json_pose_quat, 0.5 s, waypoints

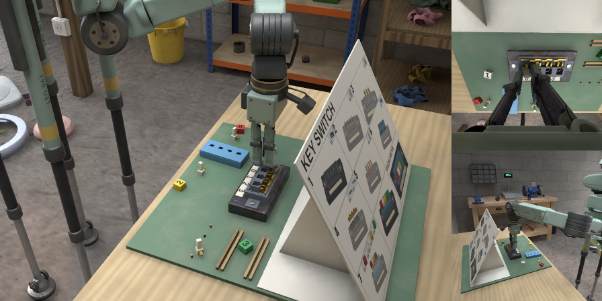R 694 -179 84, 0 0 -100, -1 -100 0, 16. Base. Camera 917 -904 642, -31 74 -59, 92 39 -1
{"arm": {"position": [0.694, -0.179, 0.084], "rotation": [0.000, -1.000, 0.004, -0.002], "gripper": 0.016}, "base": [0.000, 0.000, 0.000]}

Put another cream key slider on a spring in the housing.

{"arm": {"position": [0.687, -0.181, 0.111], "rotation": [0.000, -1.000, 0.008, -0.002]}}
